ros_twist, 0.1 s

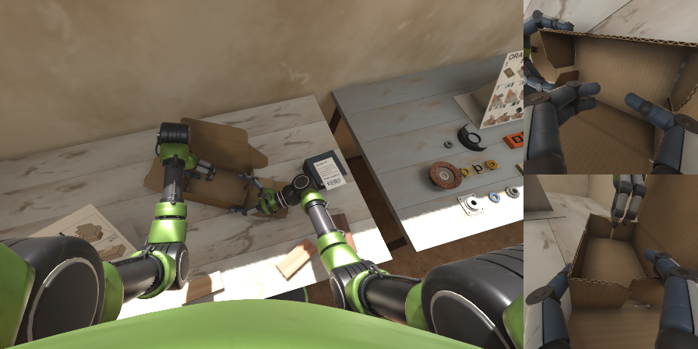R 430 91 64, 33 92 -23, 92 -26 29, 102, tips 0 -58 147, 12 54 149, -12 69 146. L 479 210 79, -13 -46 -88, 15 87 -47, 32, tips 0 26 130, 12 -21 131, -12 -25 131. Base. Camera 90 2 902, 44 1 -90, 2 -100 0

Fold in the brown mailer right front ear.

right_twist: {linear: {x: 0.000, y: 0.000, z: 0.000}, angular: {x: 0.00, y: 0.00, z: 0.00}}
right_gripper: {position: 0.087}
right_thumb: {thumb_x: 0.000, thumb_y: 0.000, thumb_z: 0.000}
right_index: {index_x: 0.000, index_y: 0.000, index_z: 0.000}
right_middle: {middle_x: 0.000, middle_y: 0.000, middle_z: 0.000}
left_twist: {linear: {x: 0.077, y: 0.272, z: 0.036}, angular: {x: -0.02, y: -0.06, z: -0.03}}
left_gripper: {position: 0.047}
left_thumb: {thumb_x: 0.000, thumb_y: 0.000, thumb_z: 0.000}
left_index: {index_x: 0.000, index_y: -0.023, index_z: 0.002}
left_middle: {middle_x: 0.000, middle_y: 0.000, middle_z: 0.000}
cmd_vel: {linear: {x: 0.000, y: 0.000}, angular: {z: 0.00}}
